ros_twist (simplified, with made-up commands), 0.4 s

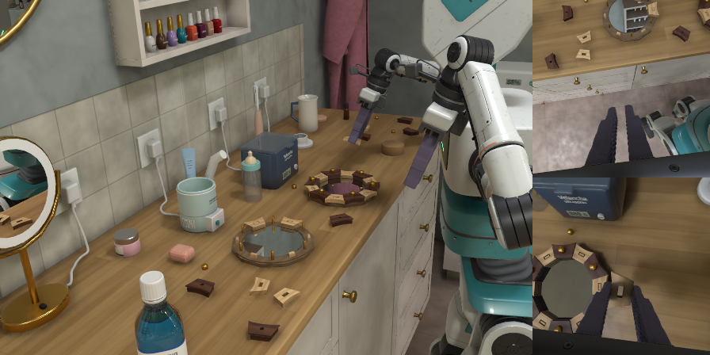R 381 -353 122, 36 7 -93, -26 -95 -17, 33. L 227 299 270, 31 -9 -94, -28 -96 0, 14. Base. Camera 276 1338 715, 21 -90 -39, -98 -21 -5

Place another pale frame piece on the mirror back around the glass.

right_twist: {linear: {x: 0.021, y: 0.146, z: 0.010}, angular: {x: -0.13, y: 0.05, z: 0.67}}
right_gripper: {position: 0.025}
left_twist: {linear: {x: 0.000, y: 0.000, z: 0.000}, angular: {x: 0.00, y: 0.00, z: 0.00}}
left_gripper: {position: 0.014}
cmd_vel: {linear: {x: 0.000, y: 0.000}, angular: {z: 0.000}}
